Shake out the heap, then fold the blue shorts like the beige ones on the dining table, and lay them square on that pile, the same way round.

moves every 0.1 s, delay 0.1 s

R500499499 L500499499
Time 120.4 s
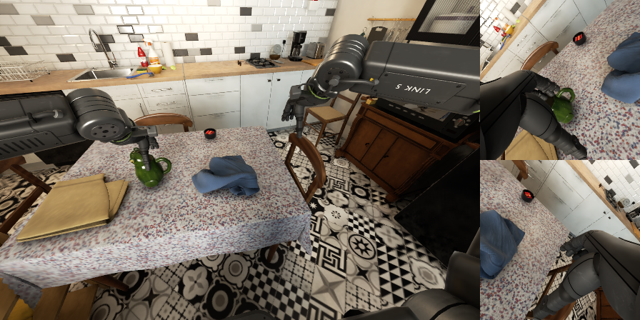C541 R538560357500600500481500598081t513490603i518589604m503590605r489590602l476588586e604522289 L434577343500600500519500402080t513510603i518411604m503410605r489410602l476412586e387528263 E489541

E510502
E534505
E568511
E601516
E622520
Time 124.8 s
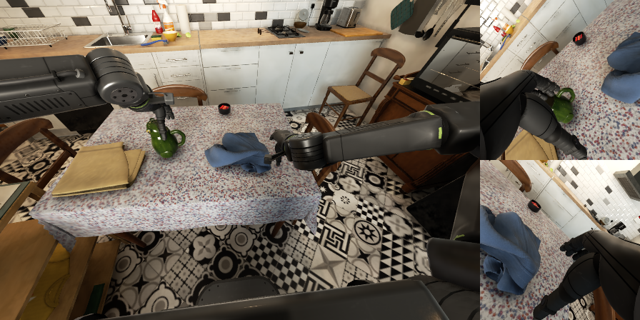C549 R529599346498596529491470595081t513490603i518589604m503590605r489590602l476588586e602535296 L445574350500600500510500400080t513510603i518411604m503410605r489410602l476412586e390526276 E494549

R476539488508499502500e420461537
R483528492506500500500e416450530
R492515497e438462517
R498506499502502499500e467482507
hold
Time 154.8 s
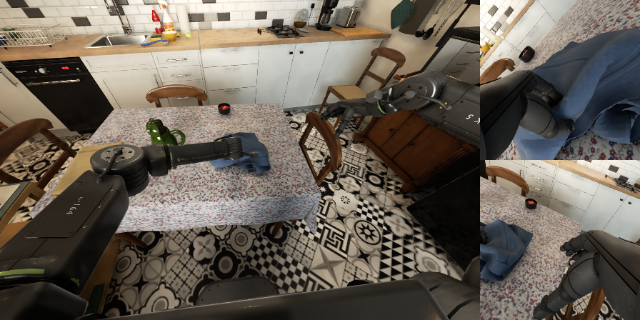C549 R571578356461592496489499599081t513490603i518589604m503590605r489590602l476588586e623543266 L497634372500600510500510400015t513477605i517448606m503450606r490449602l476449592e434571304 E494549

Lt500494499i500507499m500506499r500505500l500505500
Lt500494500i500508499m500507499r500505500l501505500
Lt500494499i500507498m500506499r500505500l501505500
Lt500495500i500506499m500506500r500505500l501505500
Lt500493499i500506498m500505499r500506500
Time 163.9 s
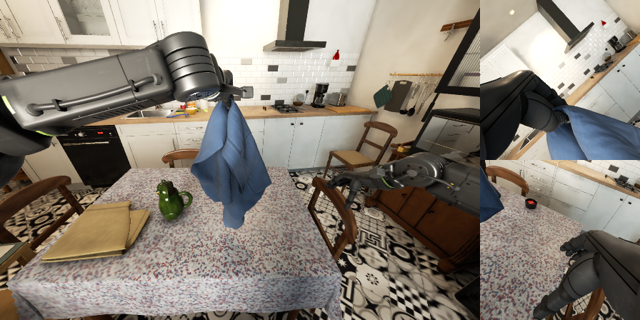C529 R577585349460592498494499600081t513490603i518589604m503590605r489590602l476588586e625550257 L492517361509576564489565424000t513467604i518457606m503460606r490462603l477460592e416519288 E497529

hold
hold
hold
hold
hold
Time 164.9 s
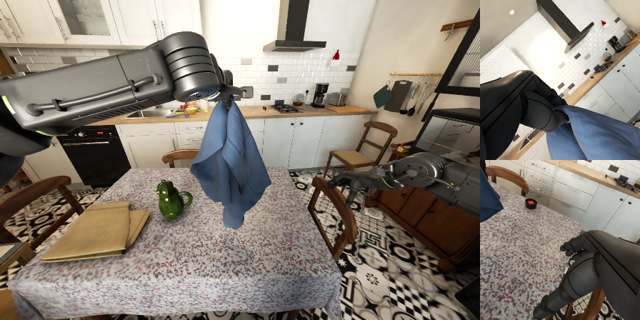C529 R577585349460592498494499600081t513490603i518589604m503590605r489590602l476588586e625550257 L492517361509576564489565424000t513467604i518457606m503460606r490462603l477460592e416519288 E497529

hold
hold
hold
hold
hold
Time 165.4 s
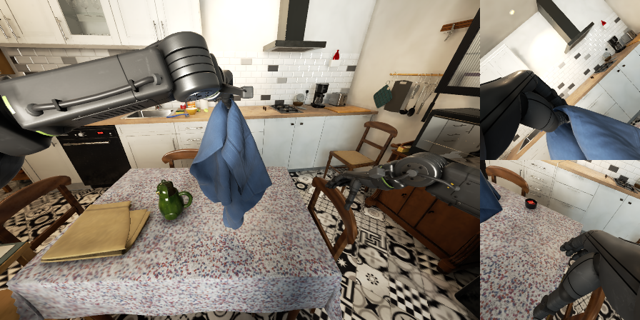C529 R577585349460592498494499600081t513490603i518589604m503590605r489590602l476588586e625550257 L492517361509576564489565424000t513467604i518457606m503460606r490462603l477460592e416519288 E497529

hold
hold
hold
hold
hold
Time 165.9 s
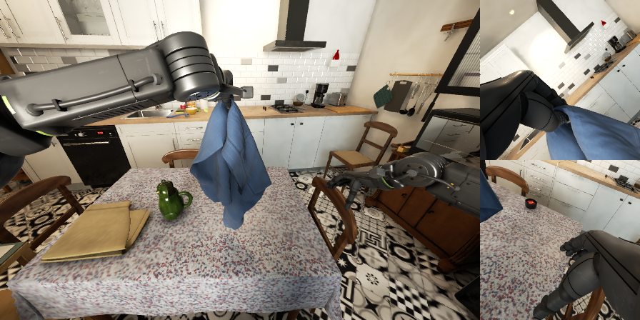C529 R577585349460592498494499600081t513490603i518589604m503590605r489590602l476588586e625550257 L492517361509576564489565424000t513467604i518457606m503460606r490462603l477460592e416519288 E497529

hold
hold
hold
hold
hold
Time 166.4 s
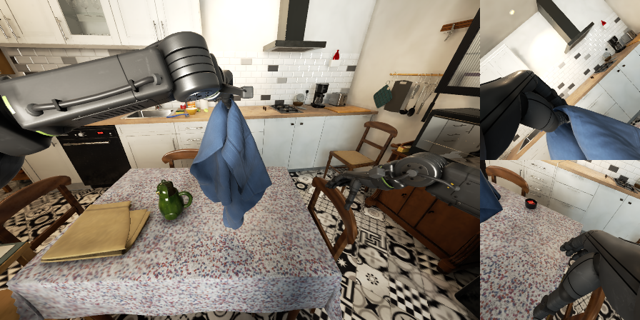C529 R577585349460592498494499600081t513490603i518589604m503590605r489590602l476588586e625550257 L492517361509576564489565424000t513467604i518457606m503460606r490462603l477460592e416519288 E497529

hold
hold
hold
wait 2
R497500499500500502500t500502501i500498501m500497500r500497500l500498501
R496502499499500505500t500508501i500492501m500492500r500492500l500494503 L499497499
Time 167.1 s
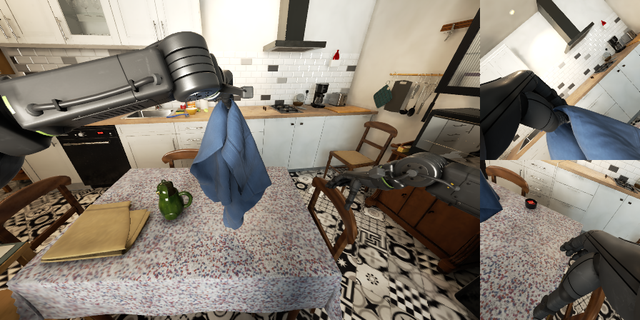C529 R577585349460592498494499600081t513490603i518589604m503590605r489590602l476588586e625550257 L492517361509576564489565424000t513467604i518457606m503460606r490462603l477460592e416519288 E497529

R493504499498499510500t500511501i500488501m500488500r500488500l500492504 L499495499501500499500
R491506498497499514500t500512500i500488500m500488500r500488500 L499494499
R488508498496498517500t500506501i500499500m500499500r500495500l500496502 L499493498
R486509498496498519500t501520500i500491501m500495500r500496500l501496502 L498492498502500500500
R485509499495498520500t500504500i500498500m500499500 L498492498
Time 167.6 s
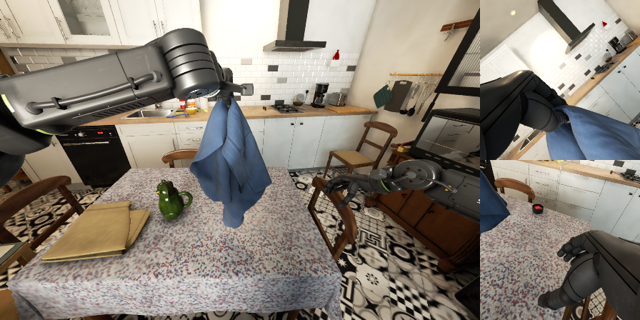C529 R573588349447585494492502600062t513503605i518577606m503578605r490576602l476579590e625552257 L492516362510576564489565425000t513467604i518457606m503460606r490462603l477460592e417519288 E497529

R485509499495499521500t501516499i500490500m500494500 L498492499502500500500
R485509500495499522500t499492499i500502499m500499500 L499492499
R484509500495499522500m500499500 L499492499
R484508500496498521500e498515509 L499492498502500499500e501499500
R484507500496498520500e498524508 L499492498e501498499
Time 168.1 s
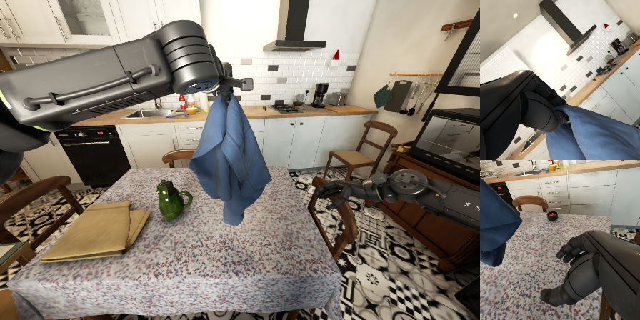C529 R567591349426566488489506599054t512507604i518573605m503574605r490574602l477577591e625554259 L492513362510575566489566426000t513467604i518457606m503460606r490462603l477460592e417518288 E497529

R484507499496498519500e498534507 L499492498e501498499
R484507499495499519500e496540505 L499492498
R484507499495499520500e495543504 L499492498501500500500
R484506499495499521500e493545504 L499492499502500500500
R483506500495499522500e491545503 L499492499
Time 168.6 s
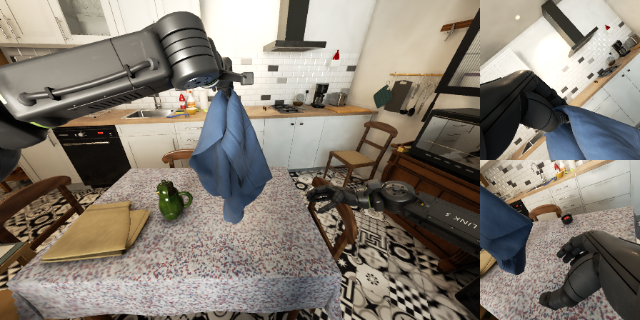C529 R560593349412544482484509598057t512504604i518574605m503574605r490574602l477577591e623566262 L492511362510574567490568427000t513467604i518457606m503460606r490462603l477460592e417517288 E497529

R483505499495499522500e489545503 L498492499
R483504500494500522500e487542504 L498492498502501500500
R482503499493501521500e487538503 L499492498
R481503500491501520500e486535503 L499492498502500500500
R480502500490502520500e486533502 L499492498
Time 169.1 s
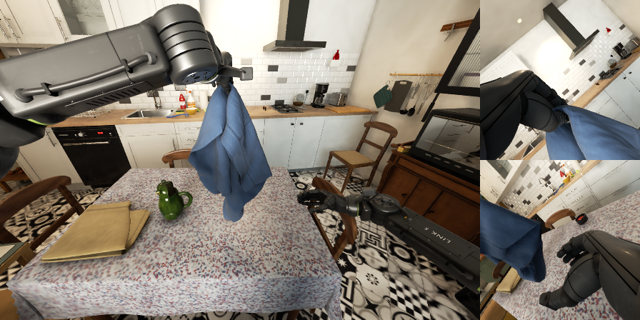C529 R553594349403515479481512597057t512504604i518574605m503574605r490574602l477577591e620582263 L492508362511572568489569429000t513467604i518457606m503460606r490462603l477460592e418517287 E497529

R479502501489502519500e485532502 L499491498502500499500
R479502501489502519500e483533501 L498491498
R478502501489502519500e481534501 L498491499
R478502501489502519500e479534500 L498492499
R477502502489502519500e479532501 L499492499502500500500
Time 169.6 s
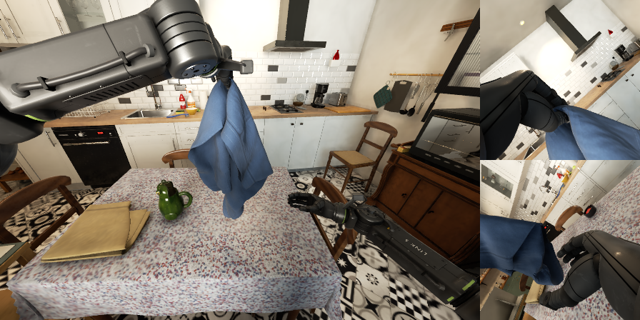C529 R545594350403487481479521596057t512504604i518574605m503574605r490574602l477577591e614594264 L492505362511571570489570430000t513467604i518457606m503460606r490462603l477460592e418516287 E497529

R477502502488502519500e479529501 L499492498
R477502502488502519500 L499492498502500500500
R476501503488503519500 L499492498
R476501503489502518500 L499492498502500499500
R475501503489502518500 L499492498
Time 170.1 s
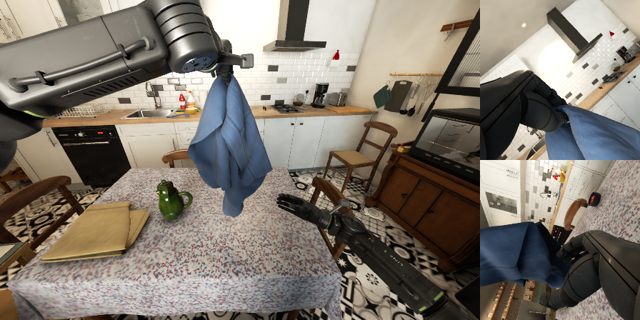C529 R537594352409460488475529592057t512504604i518574605m503574605r490574602l477577591e606605264 L492503362511570571489572431000t513467604i518457606m503460606r490462603l477460592e419515287 E497529

R476501503489502518500 L499492499
R477501503490502517500 L499492499
R480501502491502515500 L499493498501500500500
R484501501493502511500 L499494498
R488500500495501508500
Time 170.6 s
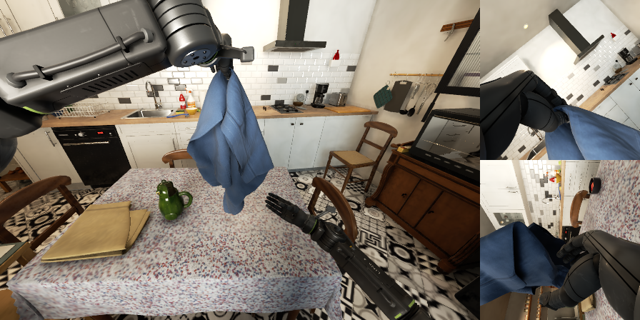C529 R529594354420440497470536588057t512504604i518574605m503574605r490574602l477577591e598614264 L492500362511569572490573432000t513467604i518457606m503460606r490462603l477460592e420515286 E497529

R493499500 L499497498501500500500
hold
hold
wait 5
R497496499t500505500i500496500m500496500r500496500l500495501
R493492499t500511500i500490500m500490500r500491500l500489501
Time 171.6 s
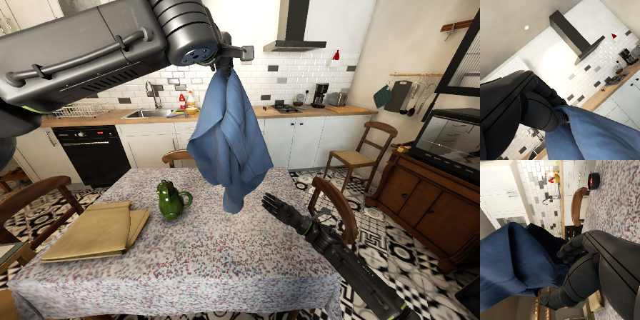C529 R527594354423436500469537587057t512504604i518574605m503574605r490574602l477577591e595616264 L492500362511568572490573433000t513467604i518457606m503460606r490462603l477460592e420514286 E497529

R488486499t500513500i500488500m500488500r500488500l500488500
R483482499t501505500i500498500m500499500r500494500l500495499
R480477499t502517497i500492499m500496499r500495500l500497499
R478475499t500501500i500496500m500496500r500497500
R476472499t500507499i500494499m500495499
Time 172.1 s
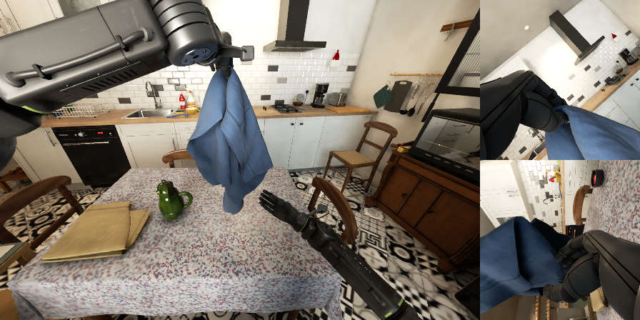C529 R522590354423436500469537587035t513517604i518565605m503566605r490564602l477565591e595616266 L492500362511568572490573433000t513467604i518457606m503460606r490462603l477460592e420514286 E497529

R476472499t501518494i500488497m500492498
R476471499t500501500i500499500m500499500
R477470499t500493502i500504501m500501501
R478472499i500507502
R480474499
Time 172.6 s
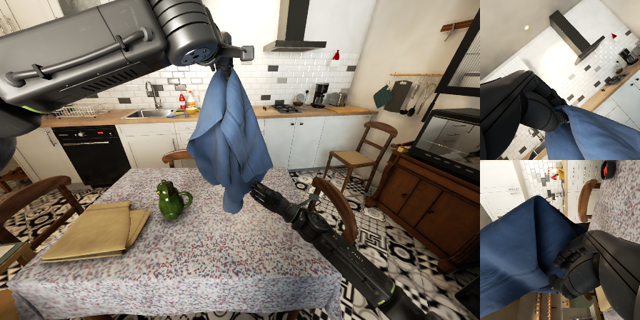C529 R514579355424436500469537587020t513526603i518557604m503559605r490561602l477563591e594612272 L492500362511568572490573433000t513467604i518457606m503460606r490462603l477460592e420514286 E497529

R484478499
R488483499
R493489498
hold
hold
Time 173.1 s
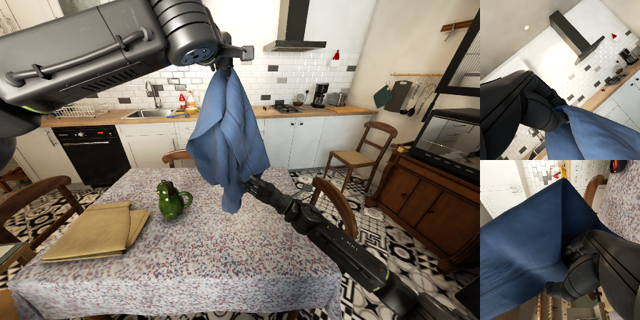C529 R508571355423436500469537587029t513519605i518561605m503561605r490561602l477563591e594608278 L492500362511568572490573433000t513467604i518457606m503460606r490462603l477460592e420514286 E497529

R499498499
Lt505462476
hold
hold
hold
Rt500502500i500499500m500499500r500499500l500499500
